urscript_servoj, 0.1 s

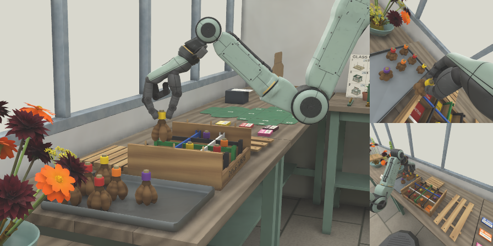R joints 14 14 118 0 -95 1, 609 -107 214, 1 1 -100, 97 -25 0, 15, tips 19 38 148, 31 73 150, 8 70 149, -13 52 68. Torso joints 714. Base. Camera 776 1284 467, -16 -97 -20, -99 16 1
servoj([0.2371, 0.2440, 2.0574, 0.0019, -1.6522, 0.0147])
rq_move(223)
set_thumb([0.019, 0.038, 0.148])
set_index([0.031, 0.073, 0.150])
set_middle([0.008, 0.070, 0.149])
set_ring([-0.013, 0.052, 0.068])
set_torso([0.714])
set_base([0.000, 0.000, 0.0000])

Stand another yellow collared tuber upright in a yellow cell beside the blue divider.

servoj([0.3618, 0.2640, 2.0296, 0.0738, -1.6515, -0.0802])
rq_move(254)
set_thumb([0.020, 0.047, 0.146])
set_index([0.030, 0.068, 0.149])
set_middle([0.008, 0.066, 0.148])
set_ring([-0.013, 0.051, 0.067])
set_base([0.000, 0.000, 0.0001])
